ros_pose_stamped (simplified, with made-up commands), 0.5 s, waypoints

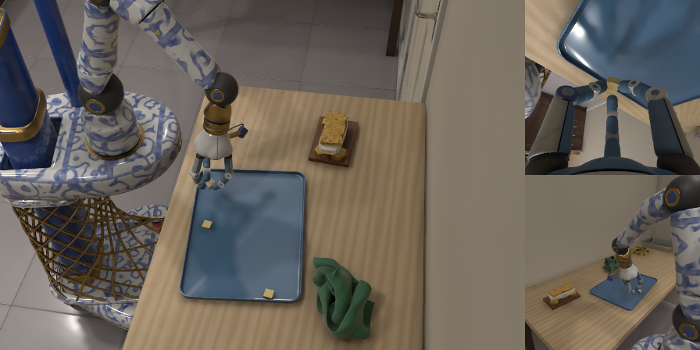R 325 -220 66, -20 -26 -94, 22 -95 22, 18, tips 0 -17 146, 15 10 146, -14 8 146. Base. Camera 466 -1212 1274, -1 64 -77, 100 -3 -3
pose: {position: {x: 0.3247, y: -0.2196, z: 0.0660}, orientation: {x: 0.981, y: 0.098, z: -0.113, w: 0.122}}
gripper: {position: 0.0181}
thumb: {thumb_x: 0.0000, thumb_y: -0.0175, thumb_z: 0.1460}
index: {index_x: 0.0152, index_y: 0.0095, index_z: 0.1461}
middle: {middle_x: -0.0140, middle_y: 0.0075, middle_z: 0.1458}
base: {forward: 0.0000, left: 0.0000, turn_left: 0.000}

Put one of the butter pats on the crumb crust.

pose: {position: {x: 0.3880, y: -0.1829, z: 0.1027}, orientation: {x: 0.945, y: 0.268, z: 0.110, w: 0.154}}
gripper: {position: 0.0167}
thumb: {thumb_x: 0.0000, thumb_y: -0.0174, thumb_z: 0.1464}
index: {index_x: 0.0146, index_y: 0.0086, index_z: 0.1457}
middle: {middle_x: -0.0144, middle_y: 0.0080, middle_z: 0.1460}
base: {forward: -0.0001, left: 0.0000, turn_left: 0.000}
